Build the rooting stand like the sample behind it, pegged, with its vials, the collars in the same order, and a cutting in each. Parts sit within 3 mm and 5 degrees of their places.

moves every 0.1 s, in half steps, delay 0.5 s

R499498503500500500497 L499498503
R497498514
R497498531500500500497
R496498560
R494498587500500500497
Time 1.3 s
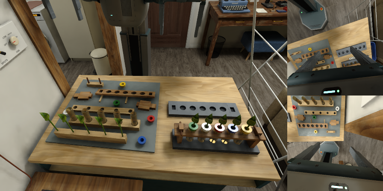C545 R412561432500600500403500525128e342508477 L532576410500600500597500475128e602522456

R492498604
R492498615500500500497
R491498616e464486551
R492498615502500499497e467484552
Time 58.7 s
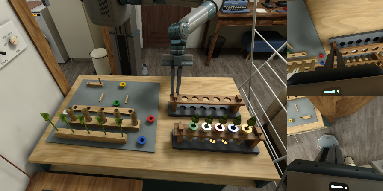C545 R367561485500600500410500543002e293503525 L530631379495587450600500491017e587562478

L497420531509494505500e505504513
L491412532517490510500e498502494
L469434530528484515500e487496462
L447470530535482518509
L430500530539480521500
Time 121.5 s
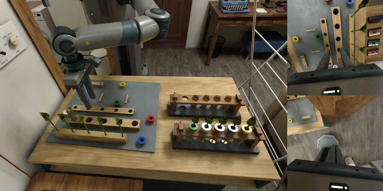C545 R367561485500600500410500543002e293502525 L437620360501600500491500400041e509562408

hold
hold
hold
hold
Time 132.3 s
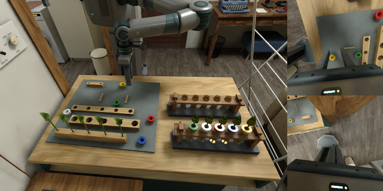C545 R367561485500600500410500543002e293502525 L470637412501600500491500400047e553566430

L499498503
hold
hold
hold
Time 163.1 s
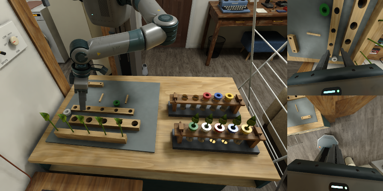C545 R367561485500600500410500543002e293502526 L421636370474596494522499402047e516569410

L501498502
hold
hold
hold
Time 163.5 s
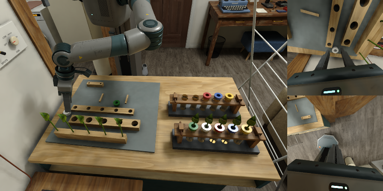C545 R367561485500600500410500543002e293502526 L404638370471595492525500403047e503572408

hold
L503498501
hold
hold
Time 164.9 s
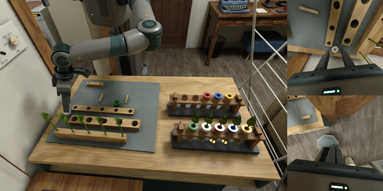C545 R367561485500600500410500543002e293502526 L403638370470595492526500403047e502572408

L494522500
hold
hold
hold
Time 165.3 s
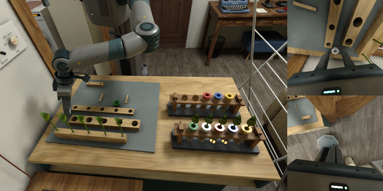C545 R367561485500600500410500543002e293502526 L401646369471595492526500403047e499575408

L499498503500500500497
hold
L501498502500500500497
hold
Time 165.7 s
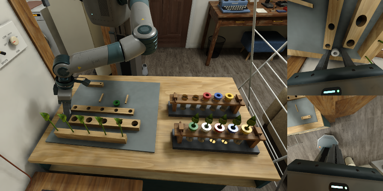C545 R367561485500600500410500543002e293502526 L400649369471595492526500403047e498577408

L501496502500500500497
hold
L501498502500500500497
L501498502
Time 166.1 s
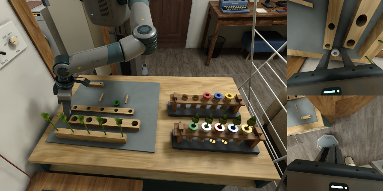C545 R367561485500600500410500543002e293502526 L400649369471595492526500403041e498577408

L501498502500500500497
hold
L501498502500500500497
hold
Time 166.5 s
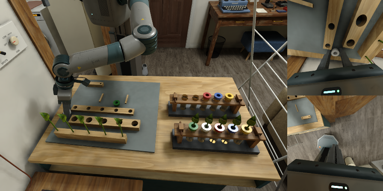C545 R367561485500600500410500543002e293502526 L400649369471595492526500403035e498577408

L501486502
L501466502
L516446502498502501500
L542438503
L574444502500504500500
L605456503500506500500
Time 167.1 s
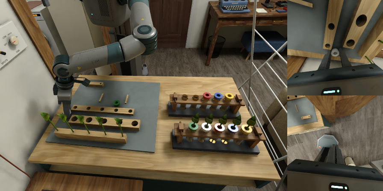C545 R367561485500600500410500543002e293502526 L400649369471595493526500403033e498577408

L624468504500508500500e603478521
L633474503500510500500
L635476504502510499500
L634476502502508499500
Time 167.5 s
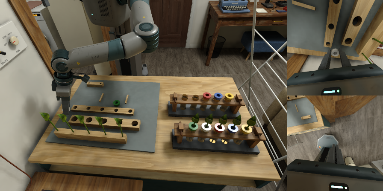C545 R367561485500600500410500543002e293502526 L402642369470595492525500403033e501574408

L635476504502508499500
L633476505500508500500
L633474505500510500500
L633474503500510500500e587476551
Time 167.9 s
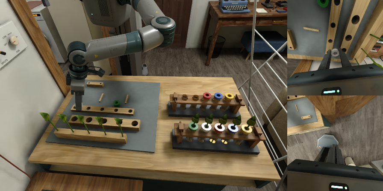C545 R367561485500600500410500543002e293502526 L421636369470595493521499402033e518570411

L633476503502508499500
L633474503500508500500
L633476505499508498500
L633476505499508498500
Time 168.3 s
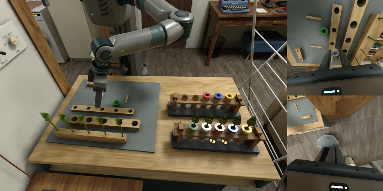C545 R367561485500600500410500543002e293502526 L444632369470595495516500401033e536568419

L633476505501508497500
L633474503500508500500
L633474503500510500500
L633474503500508500500
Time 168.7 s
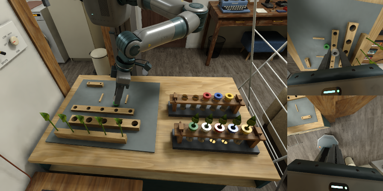C545 R367561485500600500410500543002e293502526 L467628370469595497511500401033e551564428

L633474503499508498500
L633476505499508498500
L633476505499508498500
L633474505500508500500
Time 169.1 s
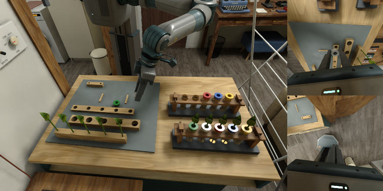C545 R367560485500600500410500543002e293502526 L489624370469595498506500400033e563562438

L633474503500508500500
L631476503500510500500
L622490503499510498500
L609514504499508498500
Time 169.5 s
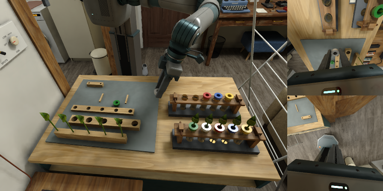C545 R367561485500600500410500543002e293502526 L512620370469595499501500400033e571560447

L583538503501506497500
L551552503501504497500
L523546504
L506526504499502498500
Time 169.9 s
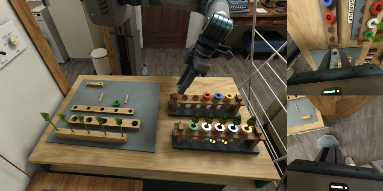C545 R367561485500600500410500543002e293502526 L535617370469595501496500400033e575558453

hold
L499498503
hold
hold
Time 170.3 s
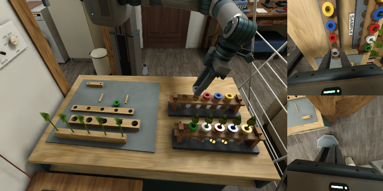C545 R367560485500600500410500543002e293503526 L550621371469595503492500400033e575558454

hold
hold
L497496503
hold
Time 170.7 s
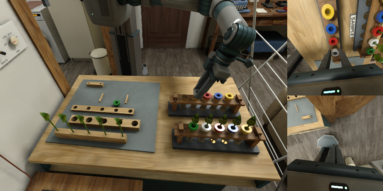C545 R367561485500600500410500543002e293503526 L551625371470595503491500400033e576559454

L497496503
hold
hold
L500506504
L500516504
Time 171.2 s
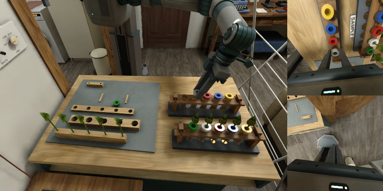C545 R367561485500600500410500543002e293502526 L551625371470595503491500400033e575559454

L500522504
L500522504
hold
hold
hold
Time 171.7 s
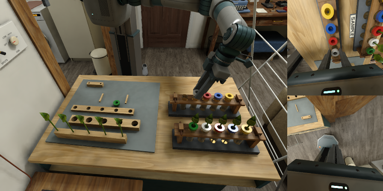C545 R367561485500600500410500543002e293502526 L551626371470595503491500400033e575559454

L499498503
hold
hold
L499498503500500500511
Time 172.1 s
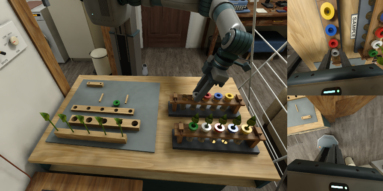C545 R367561485500600500410500543002e293502526 L551629371470595503491500400033e576559454

hold
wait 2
L503484503
L510464503
L510436503500496500500
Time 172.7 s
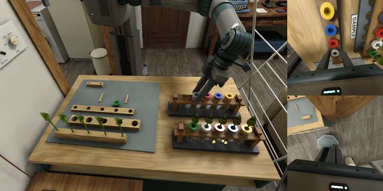C545 R367561485500600500410500543002e293502526 L551629371470595503491500400044e575559454

L503410501501490497500
L474416504502478495500
L430452509503468492500
L394496515504460490503
L375520516506458489500
